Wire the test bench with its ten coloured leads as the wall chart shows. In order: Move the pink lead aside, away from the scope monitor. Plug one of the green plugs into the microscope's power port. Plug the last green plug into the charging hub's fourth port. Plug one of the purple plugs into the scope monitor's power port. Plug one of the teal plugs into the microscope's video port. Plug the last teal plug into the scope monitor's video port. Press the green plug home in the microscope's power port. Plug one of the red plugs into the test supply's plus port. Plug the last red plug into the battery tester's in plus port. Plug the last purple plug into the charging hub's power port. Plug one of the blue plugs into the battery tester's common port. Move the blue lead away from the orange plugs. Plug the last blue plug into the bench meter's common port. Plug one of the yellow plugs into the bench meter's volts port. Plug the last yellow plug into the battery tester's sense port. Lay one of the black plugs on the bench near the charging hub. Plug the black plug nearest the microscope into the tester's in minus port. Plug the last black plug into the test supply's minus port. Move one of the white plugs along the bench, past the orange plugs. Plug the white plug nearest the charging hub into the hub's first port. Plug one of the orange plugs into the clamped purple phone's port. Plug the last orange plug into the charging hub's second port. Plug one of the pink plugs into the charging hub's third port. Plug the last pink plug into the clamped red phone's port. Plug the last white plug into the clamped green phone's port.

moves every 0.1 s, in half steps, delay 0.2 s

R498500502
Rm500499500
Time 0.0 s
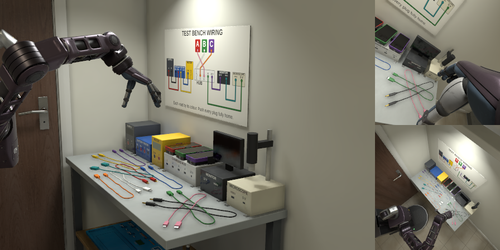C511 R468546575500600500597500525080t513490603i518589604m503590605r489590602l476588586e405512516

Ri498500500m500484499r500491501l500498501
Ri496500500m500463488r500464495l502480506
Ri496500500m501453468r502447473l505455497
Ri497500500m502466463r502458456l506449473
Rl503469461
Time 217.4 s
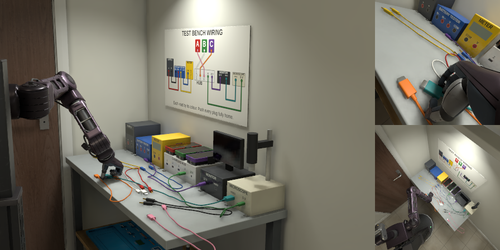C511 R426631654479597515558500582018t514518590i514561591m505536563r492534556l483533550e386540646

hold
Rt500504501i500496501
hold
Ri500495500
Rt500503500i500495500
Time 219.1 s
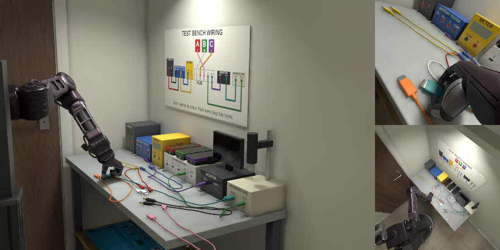C511 R426631654479597515558500582007t514524590i516552591m505536559r492533553l482533548e386540646

Ri504480488m500500497r500500498
R500500500
R504484497t503520489m500500498r500501498l500501498
R507464495
R509438490t502519490i504481488m500501498
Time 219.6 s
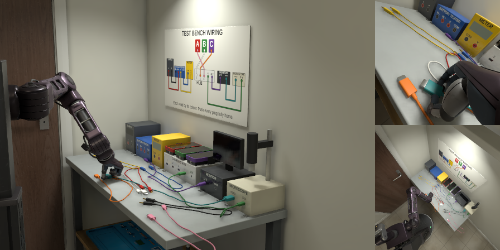C511 R426631654479597515558500582007t514524590i515552591m505536556r492533550l482533545e386540646

R512418488t501514493i503485492r499501498l500501499e509428490
R519406483500504500500t501511495i502488494e512412486
R528404475500508500500t501513494i503486493m500501499e515412479
R539428465500520502500t501511495i502488494r500501499
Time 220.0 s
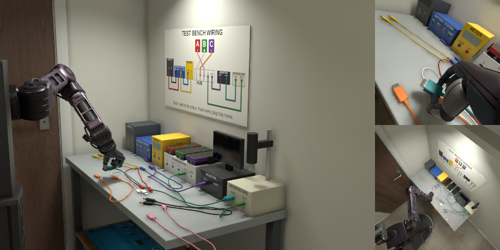C511 R428620652479597515558500582007t515524591i515552592m505537553r492534548l482534543e386530645

R547458456500532502500t501513494i503486493
R551482453500538500500t501512494i503487493r500501500
R551496453500540500500t501510495i502489494
R549502453500540500500e538502498
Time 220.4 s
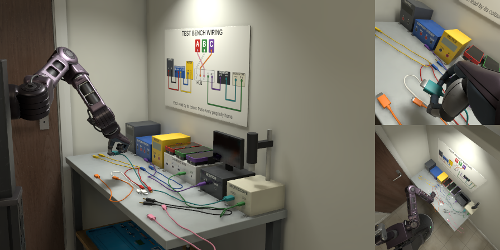C511 R436605646480596518568500573008t515524591i515552592m505538552r492535547l482535543e390517641

R549502453502540500500e538502498
R549502453502540500500t501510496e538502496
R549502455500540500500
R549500455500540500500
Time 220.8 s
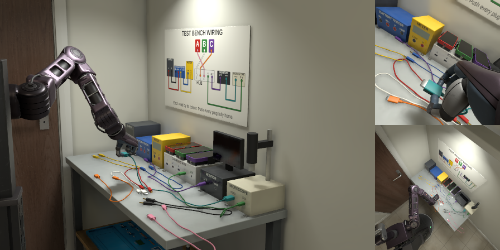C511 R447605637486596524586500551008t515524591i515552592m505538552r491536547l482535543e397517641

R547500456500540500500
R547500454500540500500
R547502456500538500500e537500490
R549502455500538500500e538498487
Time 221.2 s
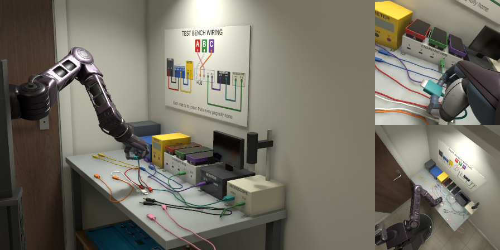C511 R458605628493596527597500524008t515524591i515552592m505538552r491536547l482535543e405517640

R549500455500540498500e536500486
R549500455500540498500
R547500456502540500500t501512494i503487493
R547502456502538500500t501511495
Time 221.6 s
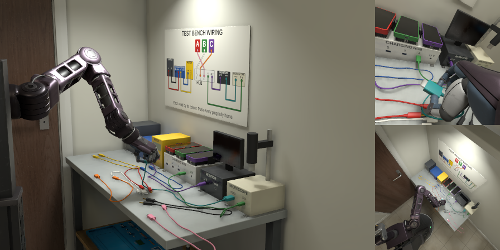C511 R469606619500596528600501497008t515524591i515552592m505538552r491536547l482535543e412517637

R549502455500540498500t501510496i501489494
R550500457500540498500i498488494
R548500457500540500500t502511495i499487493
R547500456500540500500t502510495i502488494
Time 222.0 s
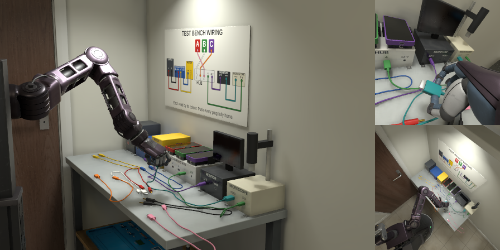C511 R480606609508596528595501469008t514524591i519552592m505538552r491536547l482535543e420517634

R547500456500540498500t502511495
R549500455500540498500t501510496
R548502457500538500500t502511495i500487493
R550502457500540500500t501510496i499488494
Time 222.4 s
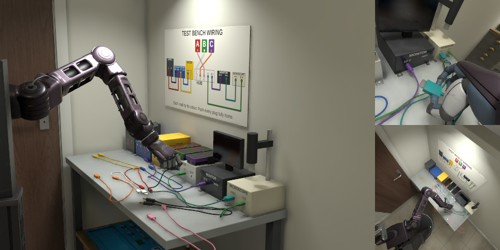C511 R490607600516596524582501443008t515524591i518552592m505538552r491536547l482535543e427517629

R550506459500538498500
R553526467500536498500t501511495
R555550477500530498500t502513494i503486492
R546572494500520500500t502511495i503488493
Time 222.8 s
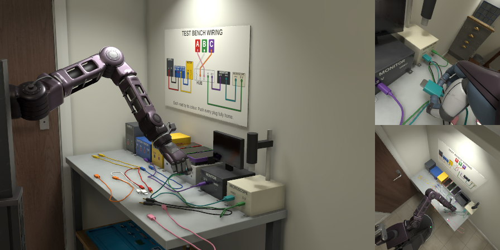C511 R501608592522596519563501422008t515524591i515552592m505538552r491536547l482535543e436517623

R534576507t502513494i503486492
R516550510t501515493i502484491
R503518504t501517492i502482489
Ri502483490
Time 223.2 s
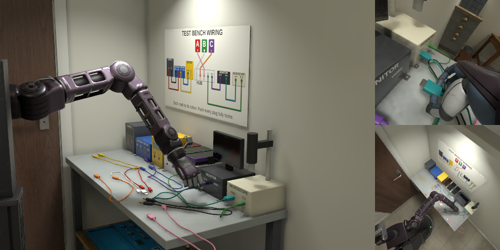C511 R511621590525596515550501414008t516524591i517552592m505538552r491536547l482535543e444530619

Rt501511495i501488493
Rt501510496i501489494
hold
hold
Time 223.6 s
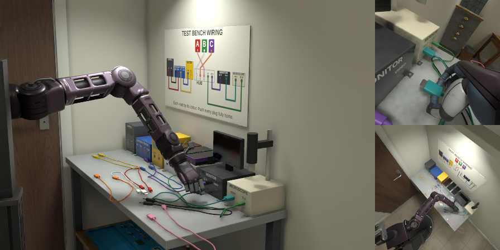C511 R512623590525596515550501414008t515524591i516552592m505538552r491536547l482535543e445533619

R498498502
hold
hold
hold
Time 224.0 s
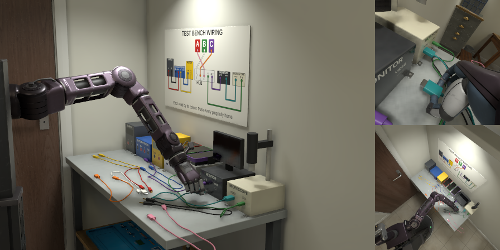C511 R512623590525596515551501414008t515524591i515552592m505538552r491536547l482535543e445533619

R514500510494498501500
R530502519488498502500
R532502521488498502500
R525502516492498501500
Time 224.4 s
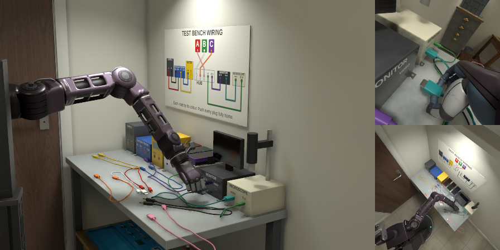C511 R514623592524596513551499414008t515524591i515552592m505538552r491536547l482535543e445534619

R518500511
R513498508498500498500
R512496508
R507498507
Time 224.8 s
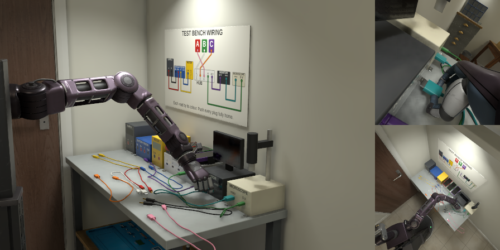C511 R520624595523597508552495415008t515524591i515552592m505538552r491536547l482535543e447537618

hold
Rt501511495i502488494
Rt502513494i503486492
Rt502515493i503484491
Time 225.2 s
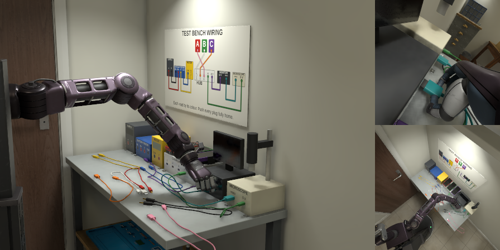C511 R521624596524597507552494415008t515524591i515552592m505538552r491536547l482535543e447539617

Rt502517491i504483489
Rt502519490i504481488
R500498502t503523487i505478484
Rt504525486i506477483
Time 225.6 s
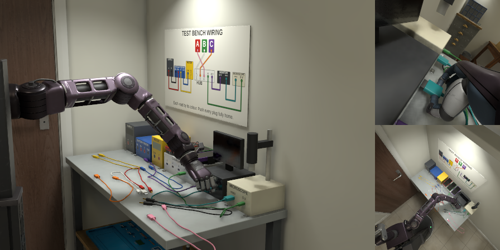C511 R521624596524597508552494415008t515524591i515552592m505538552r491536547l482535543e447539617

Rt504525485i506477482
R502500502500502500500
R505500503500506500500
R507498505502508500500
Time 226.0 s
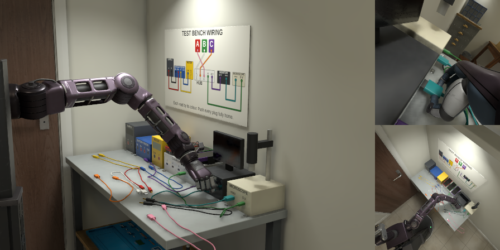C511 R521624596524597507552494415008t515524591i515551592m505538552r491536547l482535543e447539617

R507498505502508500500
R507498505
R505500505500502500500
hold
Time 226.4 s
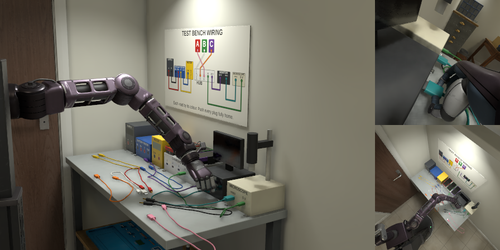C511 R521624596524597507547494412008t513525591i515551592m505538552r491536547l482535543e448539616

hold
R505498505
hold
R505498505500502500500
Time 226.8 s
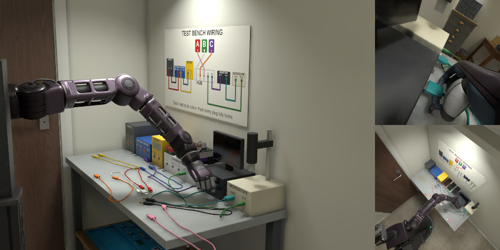C511 R522624596524597506546494412007t512525591i515551592m505538552r491536547l482535543e448540616

R505498507500506500500
R508498509500506498500
R509498507502504498500
R509498507502502500500
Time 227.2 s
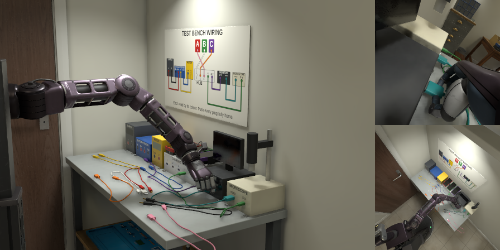C511 R522624596524597506544494411007t512525590i515551592m505538552r491536547l482535543e448540616

R508498509500502500500
hold
R510498509
R509498507502500500500
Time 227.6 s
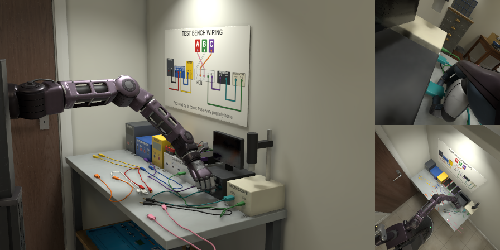C511 R522624596524597505541494409007t511525590i515552592m505538552r491536547l482535543e449541615

R510498509
R510498511
R510498509
R512498508
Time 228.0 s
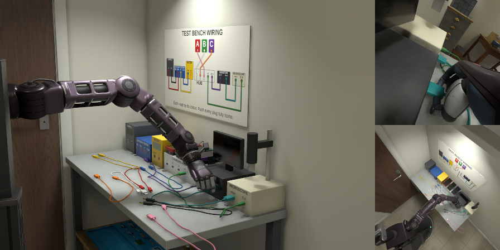C511 R522624596524597505541495409007t510525590i515551592m505538552r491536547l482535543e449541615

R510498511
R510496512
R512496510t508524485i506476483
hold
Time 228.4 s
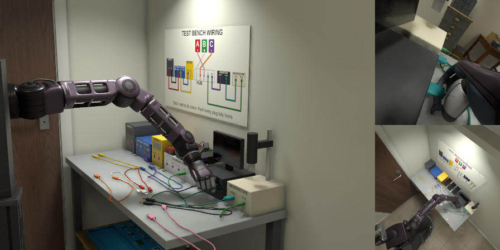C511 R522624596524597505540495409007t509526590i515552592m505538552r491536547l482535543e449541615

R510498512
hold
R510498511
R512498510
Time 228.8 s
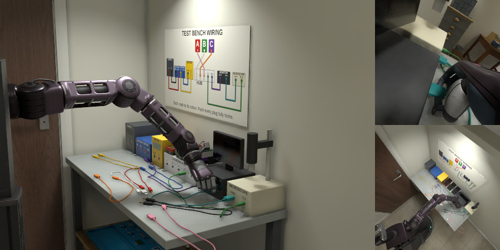C511 R523624596524597505540495409006t507526590i515552592m505538552r491536547l482535543e449541615

hold
hold
R506498511
hold
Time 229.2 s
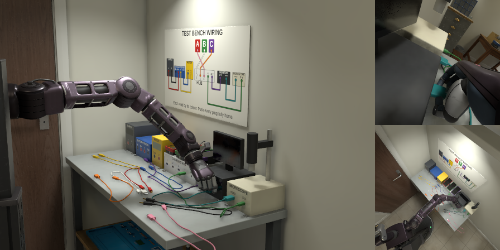C511 R524624596524597505541495409005t506527589i515552592m505538552r491536547l482535543e450542614

hold
R501498506500490498500
R498498500500484498500t509517491i504480487
Rt503506498i501492497
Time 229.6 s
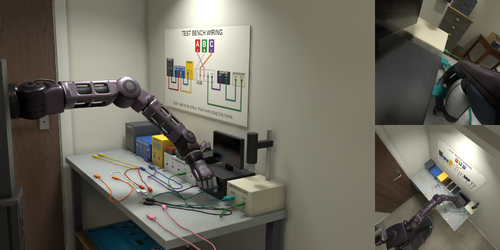C511 R524624596524597505541495409005t506527589i515552592m505538552r491536547l482535543e450542614

Rt499499500i500501500
R498498502500498500500t498497500i499502500
Rt499495500i500503499
Rt503491501i499507498m500499504r500500503l500499503
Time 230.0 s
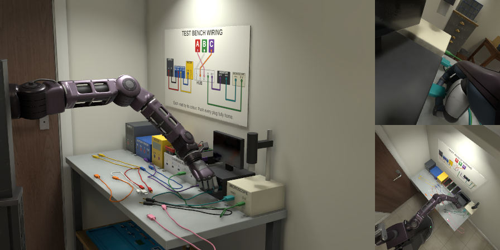C511 R524624596524597507547494412008t506526590i514554593m505538552r491536547l482535543e449540615

R498498500t506494501m500499505r500499503
Rt507498500i500503499m500498507r500498506l500498505
R498496498t505501500m500499506r500499503l500500503
R495486497t503501500i500499500r500500503l500500502
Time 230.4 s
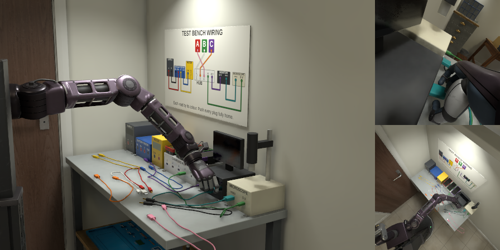C511 R524624597524597507547494412018t509518590i514561591m505537556r492535550l482534545e449540615

R491474495m500500503r500500502l501500501
R483464493l501500501
R474458488500498500500r500500502l500500501
R462450478500496500500l500500501
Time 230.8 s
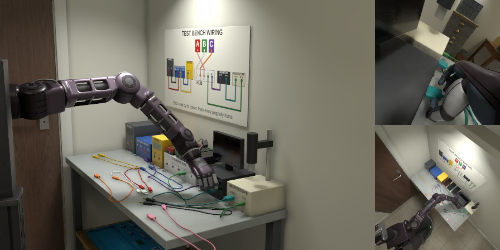C511 R523622596524597507547495412016t513519590i514560591m505536561r492534553l482533548e448538616

R451446472500494500500r500500501
R446444469
R451448472498496500500
R468468481
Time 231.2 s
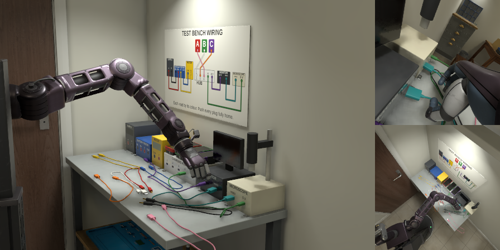C511 R515611591524597508550495414016t513519590i514560591m505536562r492534555l482533549e443527619

hold
R498500498500500500500
hold
hold
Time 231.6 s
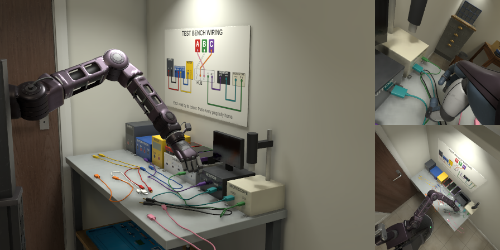C511 R510605588524597508551494414016t513519590i514560591m505536562r492534555l482533549e439519620

R516520510502500502500
R536544520504500501500
R544556523507500503500
R540552522506500501500
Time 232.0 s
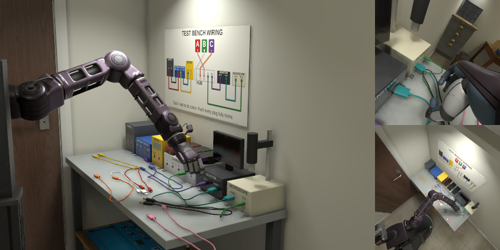C511 R512608589523597509551496414016t513519590i514560591m505536562r492534555l482533549e440520620

R529544517506500501500
R520536513
R512530508
R507526505
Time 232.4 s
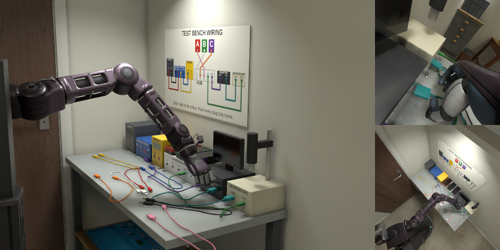C511 R520619594522597513551500414016t513519590i514560591m505536562r492534555l482533549e447530616

R503520504
R502514502
hold
hold
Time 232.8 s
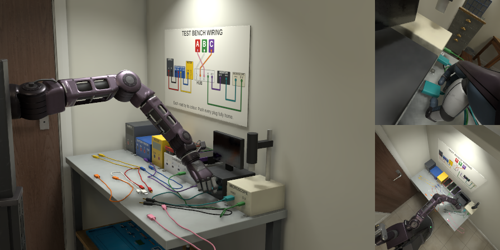C511 R522624595522597513551500414016t513519590i514560591m505536562r492534555l482533549e449536614

R498498500
Rt501505500i501495500
hold
Ri501495500
Ri500495500
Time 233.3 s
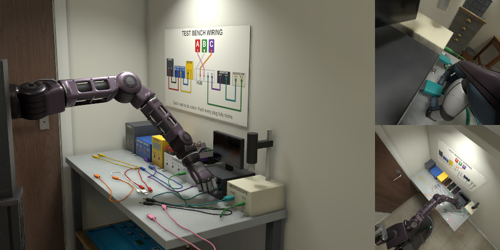C511 R522625595522597513551500414015t514520590i514559591m505536562r492534555l482533549e450537614

Rt500497500i499500500
Rt500507497i501492496m500500499r500500499
Rt502517491i504484490m500500497r500500497l501500498
Rt503523488i505479486
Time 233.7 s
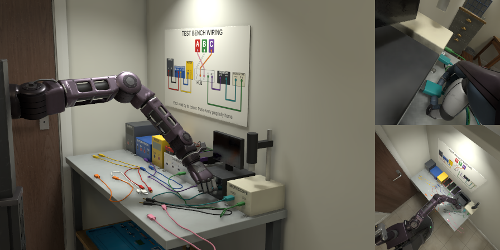C511 R522625595522597513551500414011t514522591i514555592m505536562r492534555l482533549e450537614

Rm500500497
Rt504523488i505479487m500500497r500500498l500500498
Rr500500498
Rm500500497r500500498l500500498
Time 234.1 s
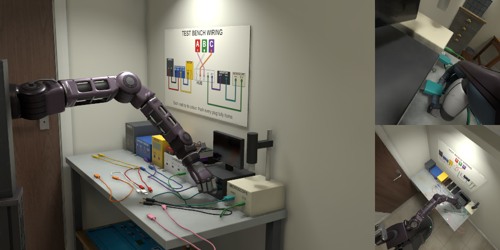C511 R522625595522597513551500414006t514525589i515552590m505536559r492534553l482533548e450537614

Rt504523486r500500498l500501498
hold
R499498504500504500500m500500498r500500498l500501498
R499498508500508500500
R500498510500510500500
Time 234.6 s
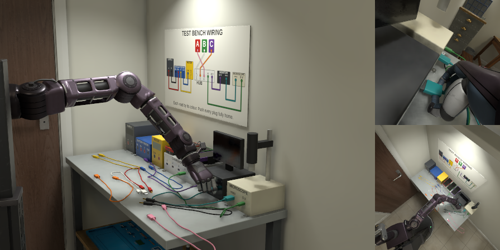C511 R522625595522597513552500414006t514525590i515552591m505536555r492534550l482534545e450537614

R502498512500510500500m500501499r500501499l500501499
R502498510
hold
hold
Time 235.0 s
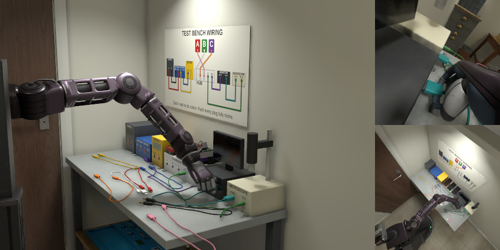C511 R522625596523597511547500412006t513526590i515553591m505536554r492534548l482535543e450538614

R502498510502502500500t506521487i505478485m500501499r499501499
R500498512502504500500
R502498512500504500500
R506498509
